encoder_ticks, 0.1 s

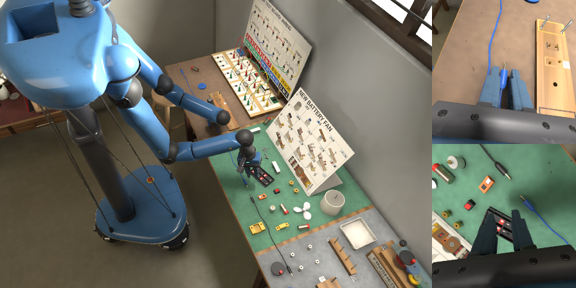R joints 19 11 100 -9 -97 -76, 506 -402 103, 16 -22 -96, -79 56 -26, 25. L joints -37 32 38 -39 -103 -50, 488 78 20, -1 77 -64, 100 1 0, 17. Torso joints 729. Base. Camera 59 -1056 1339, 23 56 -80, 93 -38 0
2268,2169,3186,1946,939,1187,25,1626,2417,2480,1607,875,1475,17,729,0,0,2048

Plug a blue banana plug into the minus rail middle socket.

2268,2169,3185,1946,939,1187,25,1627,2421,2467,1609,883,1481,17,729,0,0,2048
